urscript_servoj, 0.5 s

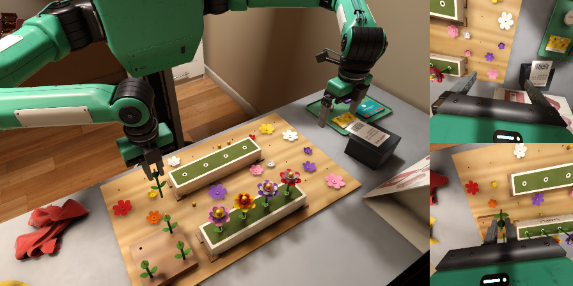R joints 92 45 -92 109 -89 90 -117, 552 -199 197, 0 0 -100, -1 100 0, 17. L joints 94 51 -93 92 92 -90 42, 634 316 206, 0 0 -100, 0 100 0, 110. Torso joints 642. Base. Camera 1005 -261 709, -64 32 -70, 49 87 -5
servoj([1.6056, 0.7916, -1.5996, 1.9009, -1.5514, 1.5631, -2.0407]) # right
rq_move(215) # right
servoj([1.6334, 0.8817, -1.6233, 1.6079, 1.6090, -1.5648, 0.7269]) # left
rq_move(0) # left
set_torso([0.642])
set_base([0.000, 0.000, 0.0000])

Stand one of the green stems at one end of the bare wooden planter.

servoj([1.5984, 0.6419, -1.5939, 2.0411, -1.5512, 1.5576, -1.7508]) # right
rq_move(221) # right
servoj([1.6370, 0.8799, -1.6255, 1.6066, 1.6111, -1.5653, 0.7272]) # left
set_torso([0.641])
